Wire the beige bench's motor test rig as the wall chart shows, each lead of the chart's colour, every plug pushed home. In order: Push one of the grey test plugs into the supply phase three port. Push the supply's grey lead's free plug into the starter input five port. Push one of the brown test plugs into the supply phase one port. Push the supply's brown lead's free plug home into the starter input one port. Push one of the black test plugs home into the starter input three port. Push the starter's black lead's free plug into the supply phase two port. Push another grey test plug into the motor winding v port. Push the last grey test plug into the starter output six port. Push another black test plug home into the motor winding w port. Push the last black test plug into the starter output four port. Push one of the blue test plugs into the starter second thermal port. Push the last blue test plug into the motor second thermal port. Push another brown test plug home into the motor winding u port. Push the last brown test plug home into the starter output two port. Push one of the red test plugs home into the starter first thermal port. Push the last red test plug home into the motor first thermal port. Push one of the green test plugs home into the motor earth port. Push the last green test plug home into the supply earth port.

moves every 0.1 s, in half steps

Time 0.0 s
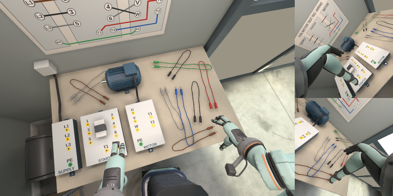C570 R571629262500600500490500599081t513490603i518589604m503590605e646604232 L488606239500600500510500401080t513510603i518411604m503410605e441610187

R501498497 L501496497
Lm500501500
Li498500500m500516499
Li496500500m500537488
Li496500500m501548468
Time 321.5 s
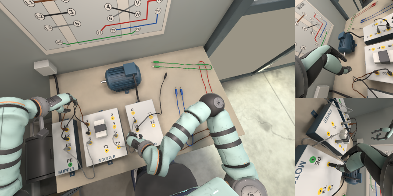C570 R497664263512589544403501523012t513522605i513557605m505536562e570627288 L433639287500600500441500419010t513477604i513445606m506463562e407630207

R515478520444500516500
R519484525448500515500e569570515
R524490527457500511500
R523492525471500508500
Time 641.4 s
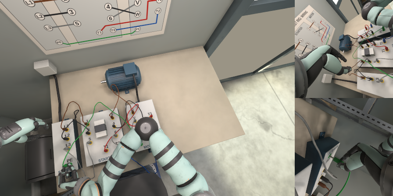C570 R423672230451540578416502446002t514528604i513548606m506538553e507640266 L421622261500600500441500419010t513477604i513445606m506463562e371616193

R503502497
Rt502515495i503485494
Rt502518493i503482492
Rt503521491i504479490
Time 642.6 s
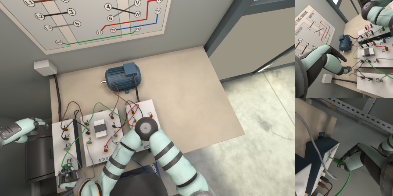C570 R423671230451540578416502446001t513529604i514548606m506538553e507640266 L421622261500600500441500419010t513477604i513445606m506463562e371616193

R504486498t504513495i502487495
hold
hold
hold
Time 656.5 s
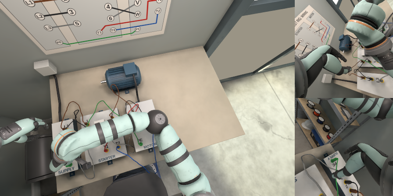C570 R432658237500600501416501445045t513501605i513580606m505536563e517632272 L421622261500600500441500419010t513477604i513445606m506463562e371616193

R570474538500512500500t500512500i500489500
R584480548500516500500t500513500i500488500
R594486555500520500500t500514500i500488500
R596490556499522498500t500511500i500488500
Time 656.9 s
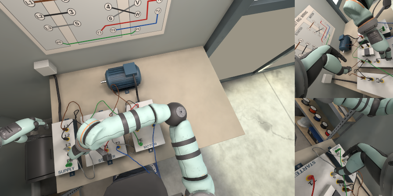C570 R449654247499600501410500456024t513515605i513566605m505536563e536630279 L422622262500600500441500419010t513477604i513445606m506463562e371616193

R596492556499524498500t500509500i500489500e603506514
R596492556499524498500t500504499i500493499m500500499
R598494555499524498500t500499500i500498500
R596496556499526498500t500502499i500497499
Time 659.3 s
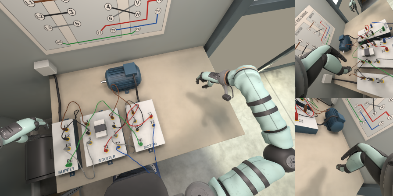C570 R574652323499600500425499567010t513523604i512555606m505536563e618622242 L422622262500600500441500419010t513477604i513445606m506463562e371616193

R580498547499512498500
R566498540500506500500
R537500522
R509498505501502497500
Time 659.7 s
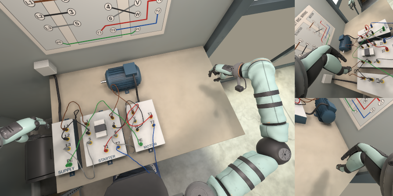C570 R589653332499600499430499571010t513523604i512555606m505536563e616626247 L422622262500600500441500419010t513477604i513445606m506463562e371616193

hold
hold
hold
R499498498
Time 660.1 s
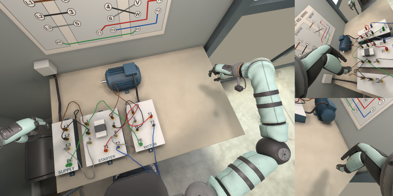C570 R589652332500600500430500572010t513523604i512555606m505536563e616626247 L422622262500600500441500419010t513477604i513445606m506463562e371616193

hold
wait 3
R498496496
R496494495
hold
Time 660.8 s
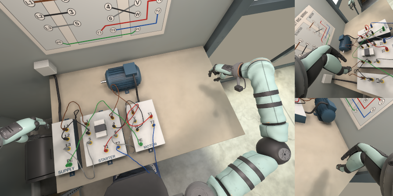C570 R588652332500600500430500572010t513523604i512555606m505536563e616626247 L422622262500600500441500419010t513477604i513445606m506463562e371616193

R498496496
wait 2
Rt500496500i500505500 Lt500505500i500495500
Rt500490500i500510500 Lt500510500i500489500
Rt500485500i500515500 Lt500515500i500484500
Rt500486500i500514500 Lt500513500i500487500
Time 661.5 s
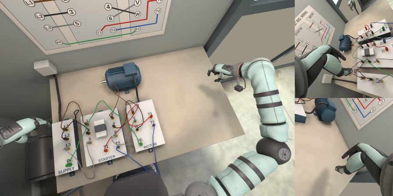C570 R588652332500600500430500572022t513515605i513563606m505536563e616626247 L422622262500600500441500419023t513485605i513436606m506463562e371616193

hold
hold
hold
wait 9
L497498497
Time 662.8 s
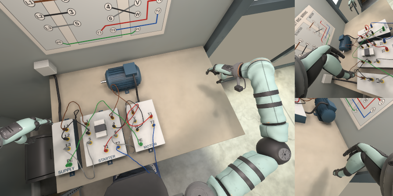C570 R588652332500600500430500572036t513506605i513572606m505536563e616626247 L422622262500600500441500419035t513494604i513428606m506463562e371616193

hold
hold
L498498496
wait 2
B492497500
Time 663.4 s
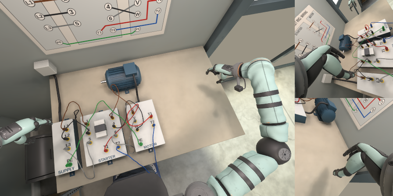C570 R588652332500600500430500572036t513506605i513572606m505536563e616626247 L422622262500600500441500419035t513494604i513428606m506463562e371616193

B478492500
B466487500
B460484500
B463485499
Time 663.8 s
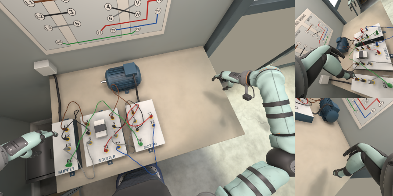C570 R597652320500600500430500572036t513506605i513572606m505536563e625625234 L430621250500600500441500419035t513494604i513428606m506463562e379616181

B474490499
R490506513
hold
hold
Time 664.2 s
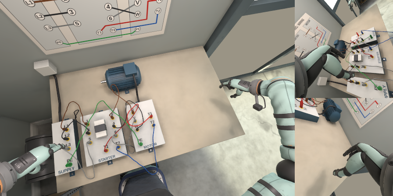C570 R602652314500600500430500572036t513506605i513572606m505536563e628626230 L435622245500600500441500419035t513494604i513428606m506463562e384616176

hold
hold
hold
hold
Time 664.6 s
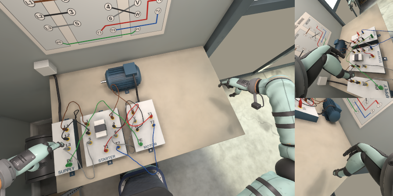C570 R602652314500600500430500572036t513506605i513572606m505536563e629625229 L435621244500600500441500419035t513494604i513428606m506463562e384616176

hold
hold
hold
hold
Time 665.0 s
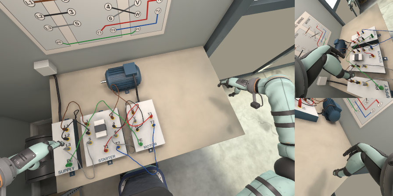C570 R601653315500600500430500572036t513506605i513572606m505536563e629626230 L434622245500600500441500419035t513494604i513428606m506463562e384616176

hold
hold
hold
hold
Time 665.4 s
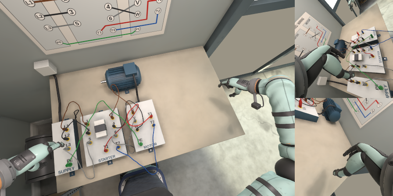C570 R601652315500600500430500572036t513506605i513572606m505536563e629626230 L434622245500600500441500419035t513494604i513428606m506463562e384616176

hold
hold
hold
hold
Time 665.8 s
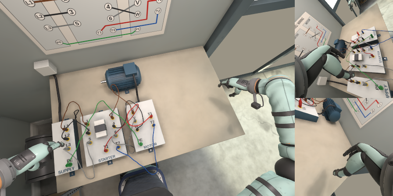C570 R601652315500600500430500572036t513506605i513572606m505536563e629626230 L434622245500600500441500419035t513494604i513428606m506463562e384616176

hold
hold
hold
hold
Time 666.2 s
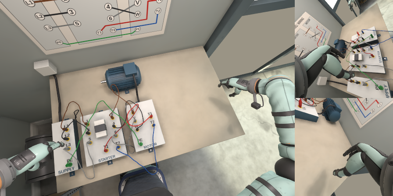C570 R601652315500600500430500572036t513506605i513572606m505536563e629626230 L434622245500600500441500419035t513494604i513428606m506463562e384616176

done
